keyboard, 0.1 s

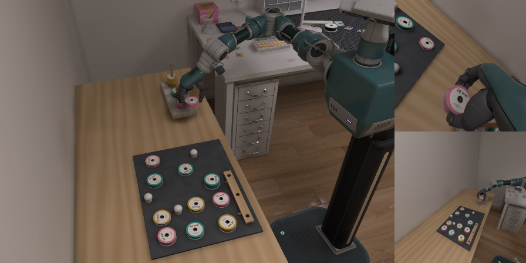R -42 796 1131, 0 100 0, -96 0 -27, 49, tips 15 13 124, 24 77 125, 6 78 125, -10 42 56, -22 41 51. Base. Camera 948, -2 64 76, 100 3 0

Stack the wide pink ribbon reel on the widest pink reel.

> a8 r5 w23 x14
